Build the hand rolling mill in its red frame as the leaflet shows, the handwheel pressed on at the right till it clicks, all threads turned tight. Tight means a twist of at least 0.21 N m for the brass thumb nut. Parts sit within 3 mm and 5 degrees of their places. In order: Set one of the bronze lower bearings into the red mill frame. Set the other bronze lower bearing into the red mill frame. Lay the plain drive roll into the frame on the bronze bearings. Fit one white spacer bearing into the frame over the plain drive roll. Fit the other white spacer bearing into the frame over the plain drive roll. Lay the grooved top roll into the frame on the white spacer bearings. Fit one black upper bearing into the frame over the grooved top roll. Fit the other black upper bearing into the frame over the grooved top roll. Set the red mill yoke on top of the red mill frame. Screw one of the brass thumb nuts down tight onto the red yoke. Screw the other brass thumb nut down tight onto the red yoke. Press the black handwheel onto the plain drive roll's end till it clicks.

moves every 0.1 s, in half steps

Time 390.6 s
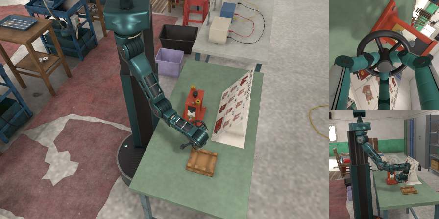C548 R540782459511543590505410542020t500483651i516509652m483510651e491739465

R447534533550522490500t501526484i463480471m538483472
R453528531544520492500t501526484i463480471m538483472
R462522530537516491500i463480470m538483471
R472518527528514492500i463480470m538483471
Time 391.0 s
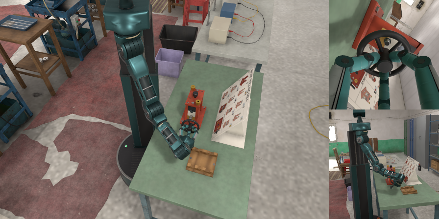C548 R531787466526512596504401512020t500483651i516509652m483510651e482743465

R482512520519510493500i463480470m538483471
R491506515511506495500t501526484i463480471m538483472
R497502507506502499500t501526484i463480471m538483472
Ri463480470m538483471
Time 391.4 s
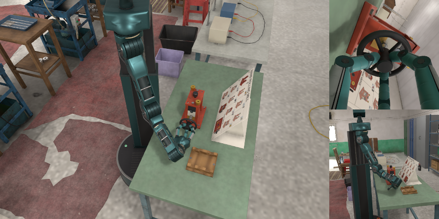C548 R528788470532498595499400498020t500483651i516509652m483510651e479745467

Ri463480470m538483471
Rt501526484i463480470m538483472
Rt501526484i463480470m538483472
Rt501526484i463480470m538483472
R498500501t501526484i463480470m538483472
R498502501t501526484i463480470m538483472
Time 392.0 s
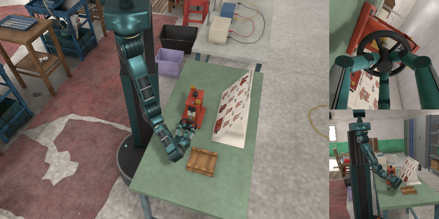C548 R528788470532498595500400498020t500483651i516509652m483510651e479745467

Rt501526484i463480470m538483472
Rt501526484i463480470m538483472
Rt501526484i463480470m538483472
Rt501526484i462480470m538484472
R504498510t501526484i462480470m538484472
R508498521t501526484i462480470m538484472
